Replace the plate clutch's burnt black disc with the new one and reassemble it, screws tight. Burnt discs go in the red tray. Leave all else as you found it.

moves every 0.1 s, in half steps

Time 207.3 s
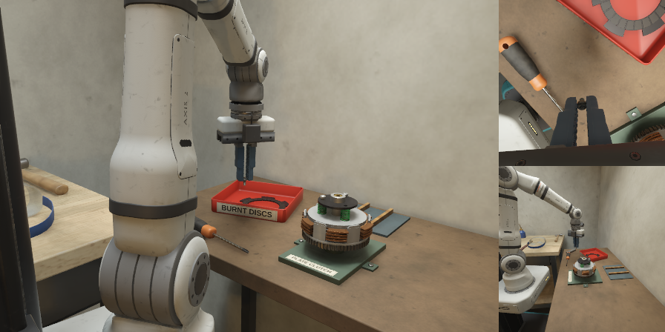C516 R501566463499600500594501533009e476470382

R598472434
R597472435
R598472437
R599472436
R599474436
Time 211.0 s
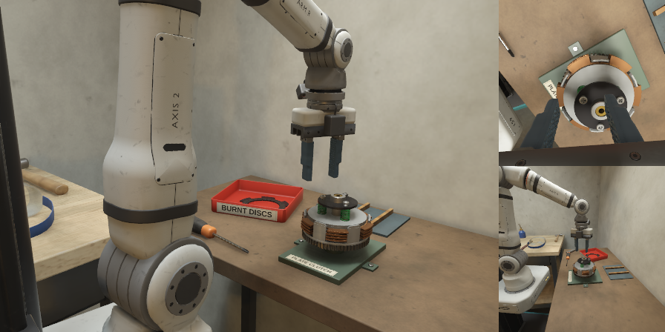C516 R535559443501600500591500542048e478469376

R410518569501480502500
R407520563501480502500
R404518558500478500500
R399518549500478500500
R395518540501478502500
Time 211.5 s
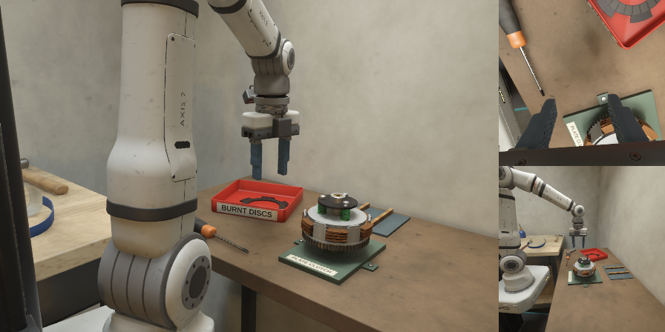C516 R512563458501600499582500558054e477469380

R392520531501480502500
R390520520501480502500
R388520508501480502500
R391522499501480502500
R408534493501484502500
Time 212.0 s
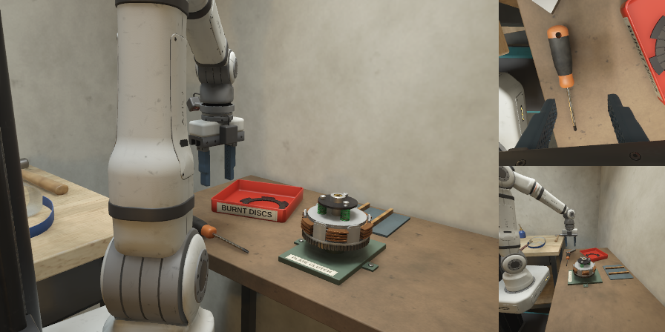C516 R485568463501600500570500571054e474469380

R428548493501488502500
R459550495
R481540499500496500500
R496522500
R500508500
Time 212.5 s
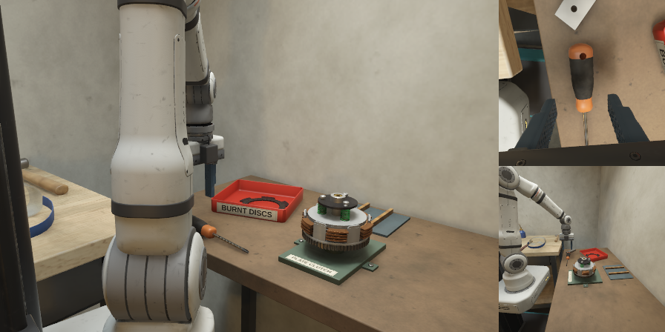C516 R475578462501600500566500575054e473470384

hold
hold
hold
R491510509500502500500
R481524519
R474546528498504501500
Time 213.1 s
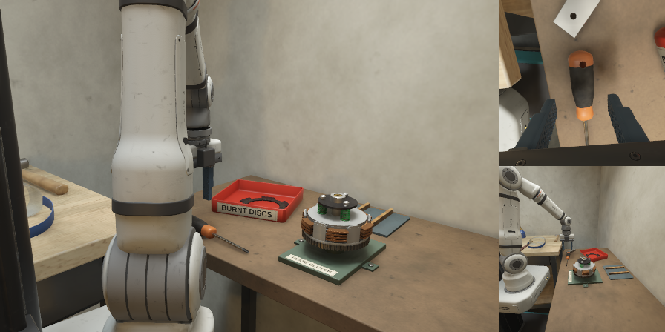C516 R473580464501600500567500575054e473470386

R474562528
R483564518501504502500
R492558506
R499542498
R501530497
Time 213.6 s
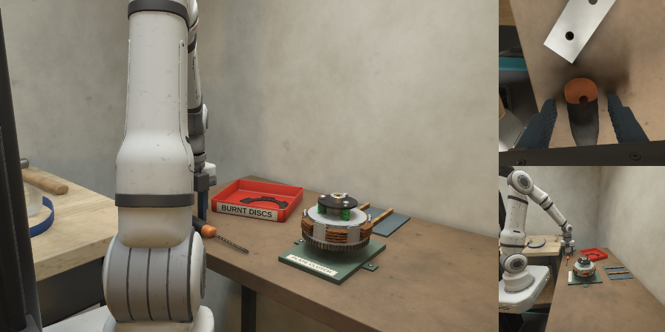C516 R470595468500600500568500573054e472473399

R500514500
hold
R500500500
R500500500500500500460
R500500500500500500460
R500500500500500500460
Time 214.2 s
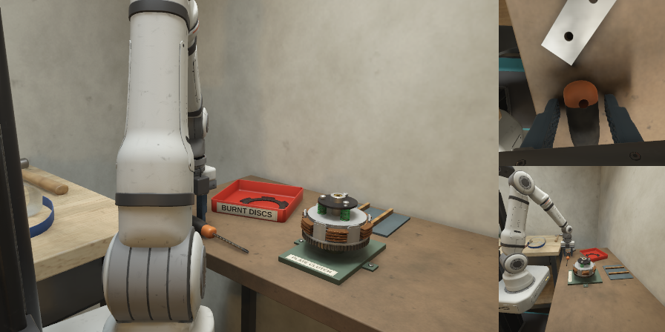C516 R470596467500600500568500573043e472473400

R500500500500500500460
R500500500500500500466
hold
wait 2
R500484500
R503466501
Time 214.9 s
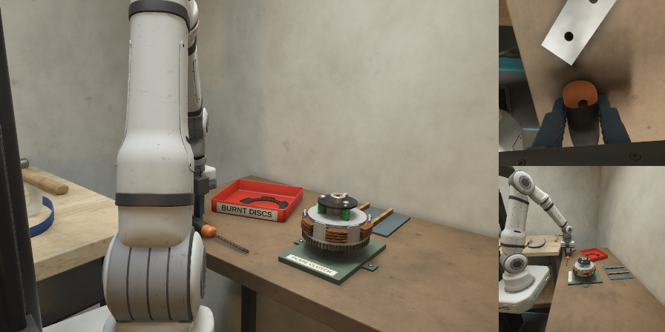C516 R470595467500600500568500573032e472473400

R511442499506498506500
R520426496514498513500
R536418490521498523500
R547420486528498531500
R557428483530498536500
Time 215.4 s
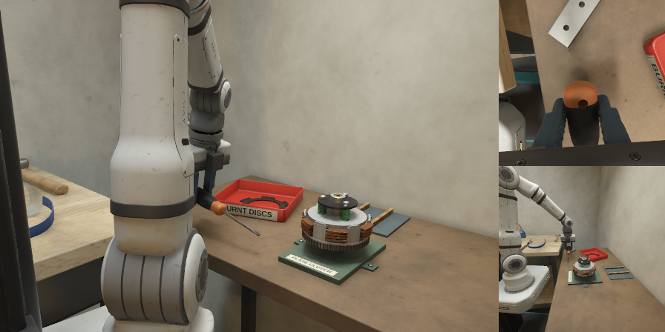C516 R476578466485598513567500574032e474470381

R559434482533498537500
R557446483530496536500
R552462486529496532500
R538490491522498524500
R524514494515500515500
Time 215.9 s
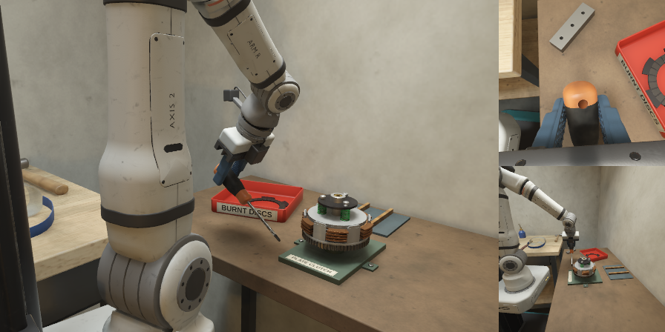C516 R488567462459584535565500576032e474469372

R516522492
R518514486500498500500
R524496478494498492500
R530480475488500486500
R530474475486500482500
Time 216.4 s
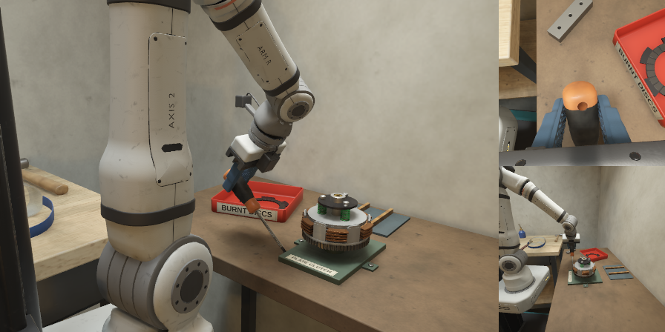C516 R494568458458584536565500576033e474469373

R526474477487500484500
R525476480487500484500
R531472477486500482500
R538470469482500478500
R544470463479500477500
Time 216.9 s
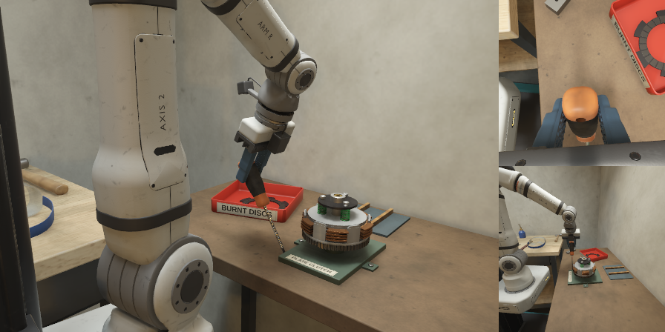C516 R500562453469591527565499576032e471469367

R545474462478500476500
R545480462479500477500
R538486469482500480500
R532490474486500482500
R534492470485498481500
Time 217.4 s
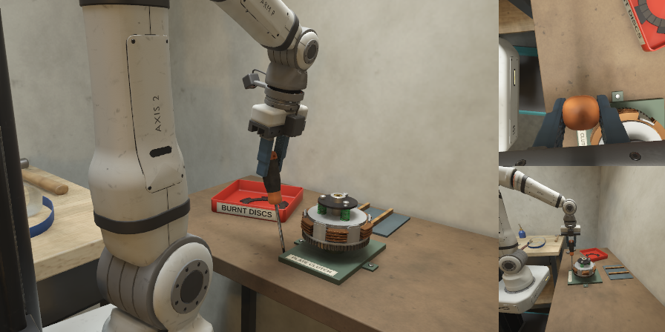C516 R511557443487599511565500576032e469469365

R542492464482498478500
R541494467482500480500
R532496474487500484500
R518498486492500489500
hold
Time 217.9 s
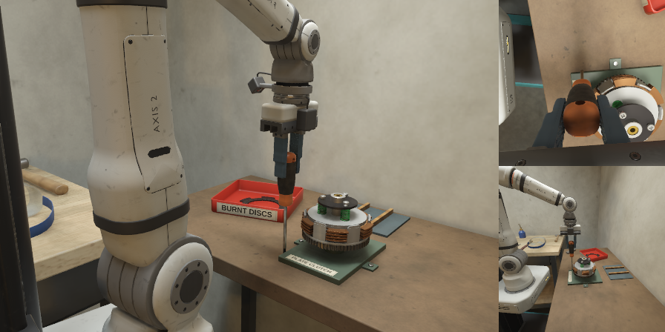C516 R519556437499600501565500576031e468469364

hold
hold
R496486502
R494470506
R494452506
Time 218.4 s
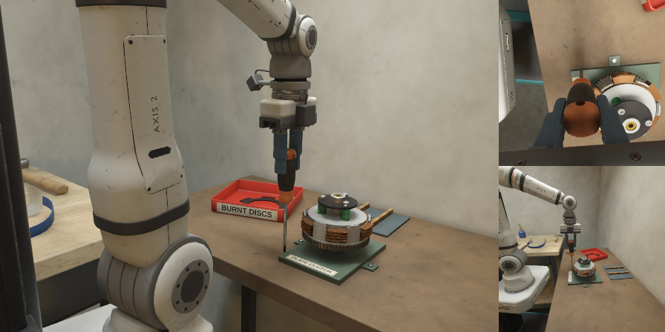C516 R519553437501600499565500576031e468469363

R497442504
R503424501501498502500
R510410502501496502500
R527402504500490500500
R545404508500482500500
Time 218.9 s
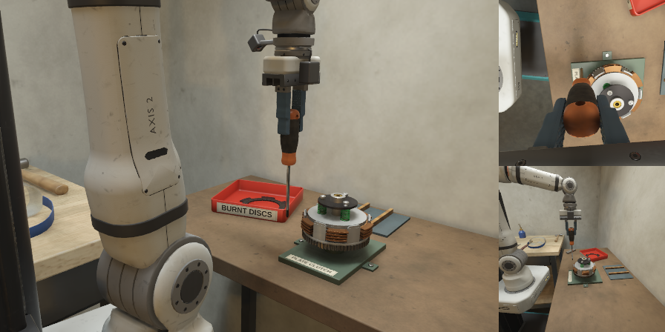C516 R520534437501600499563500578031e467469362

R562414510498476501500
R571430510498474501500
R566458510500474500500
R554486507500480500500
R531512504499488498500
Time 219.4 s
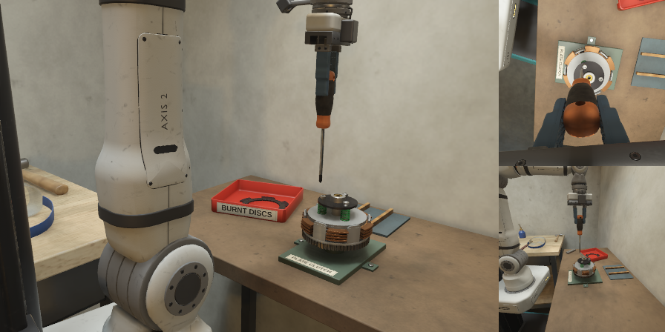C516 R535519439500600499545501589031e474469371

R515524503499494498500
R503520501
hold
R500500500503500501500
R500500500
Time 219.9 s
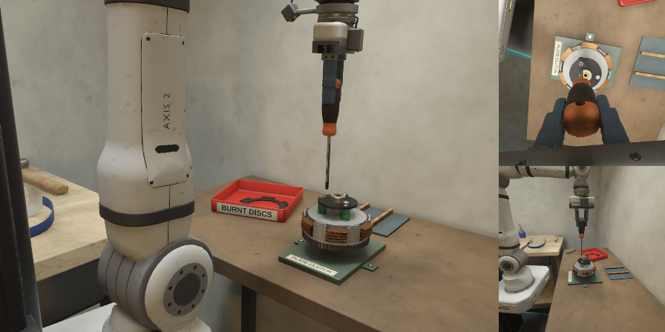C516 R537523440501600499543501590031e474469372

hold
hold
R498510501502500504500
R496522500503500505500
R497526499
